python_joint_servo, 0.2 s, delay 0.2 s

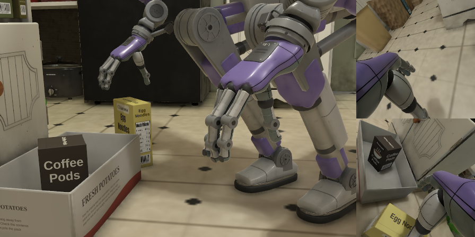R joints 0 82 -47 101 -73 -44 151, 214 -441 243, 0 -6 -100, 100 0 0, 96, tips 15 -19 119, 21 113 120, 4 114 121, -13 114 117. L joints 13 34 -16 119 -8 -45 43, 380 220 254, 0 0 -100, -100 0 0, 96, tips 15 12 123, 21 -106 124, 4 -106 125, -13 -107 122. Torso joints 16. Camera 764 622 413, -55 -81 -22, -82 57 -2
right.servo_j([0.002, 1.436, -0.816, 1.763, -1.273, -0.766, 2.628])
right.gripper.move(0.096)
right.move_thumb(0.015, -0.019, 0.119)
right.move_index(0.021, 0.113, 0.120)
right.move_middle(0.004, 0.114, 0.121)
right.move_ring(-0.013, 0.114, 0.117)
left.servo_j([0.228, 0.599, -0.284, 2.085, -0.136, -0.782, 0.746])
left.gripper.move(0.096)
left.move_thumb(0.015, 0.012, 0.123)
left.move_index(0.021, -0.106, 0.124)
left.move_middle(0.004, -0.106, 0.125)
left.move_ring(-0.013, -0.107, 0.122)
torso.move(0.016)

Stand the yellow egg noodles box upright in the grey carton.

right.servo_j([0.009, 1.368, -0.834, 1.588, -1.524, -0.734, 2.894])
right.move_index(0.021, 0.114, 0.120)
right.move_ring(-0.013, 0.114, 0.118)
